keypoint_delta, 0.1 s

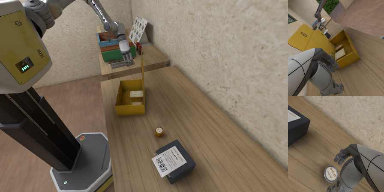R 129 565 -4, 0 100 0, 94 0 34, 73, tips 11 6 134, 26 95 135, 7 96 136, -11 43 71. L -144 452 874, 17 99 4, -26 0 97, 43, tips 14 -21 134, 25 -80 136, 6 -80 135, -11 -81 131. Base. Camera 614, -4 67 74, 100 6 0

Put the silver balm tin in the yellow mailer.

R500509501496500499504501503t500500500i500501500m500500500r500500500 L500500500t500501500 B500500500
